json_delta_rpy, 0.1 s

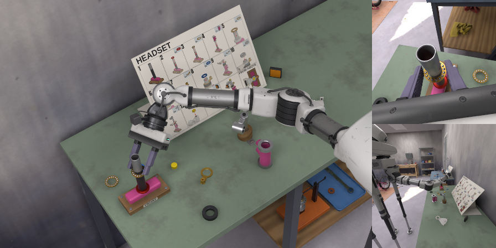R 756 392 138, -35 71 -61, 90 44 0, 41. Base. Camera -180 723 1398, 59 -31 -75, -56 -83 -9

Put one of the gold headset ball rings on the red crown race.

{"arm": {"position": {"x": -0.9, "y": -0.1, "z": -15.5}, "grip": 0.29}}
